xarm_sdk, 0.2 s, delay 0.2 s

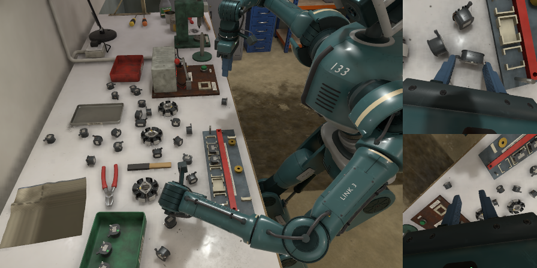R 338 -263 1037, 0 0 -100, 43 90 0, 35. L 494 129 817, -21 -52 -83, -93 38 0, 53. Base. Camera 504 659 1568, -6 -74 -67, -100 8 -1
right.set_servo_cartesian([338.0, -263.0, 1036.5, -179.8, -0.1, 154.6])
right.set_gripper_position(271)
left.set_servo_cartesian([494.0, 128.8, 816.9, 179.9, -34.0, -112.2])
left.set_gripper_position(413)
base.move(0.0, 0.0, 0.0)

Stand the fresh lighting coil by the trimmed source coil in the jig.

left.set_servo_cartesian([493.6, 128.5, 817.1, 179.9, -34.0, -112.2])
left.set_gripper_position(117)
base.move(0.1, -0.1, 0.0)
